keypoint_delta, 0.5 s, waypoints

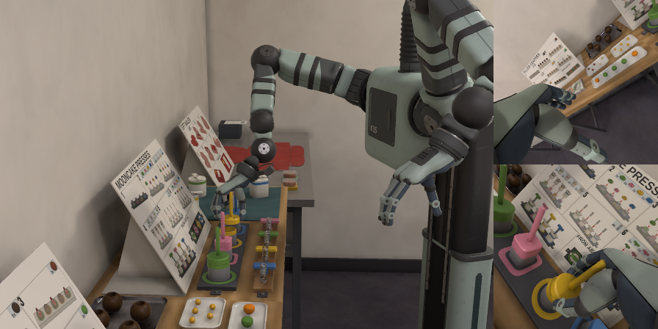R -55 552 1490, 0 97 -25, -98 -5 -18, 38, tips 13 7 104, 20 57 106, 5 59 105, -9 36 47. L 271 352 955, 0 100 0, 97 0 25, 81, tips 13 10 103, 18 -89 104, 3 -89 105, -11 -90 102. Base. Camera 625, 0 26 96, 100 2 0

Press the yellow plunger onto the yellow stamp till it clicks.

R487507494489498500519501505t501527495i499488496m500488496r500500500 L500500500 B500500500
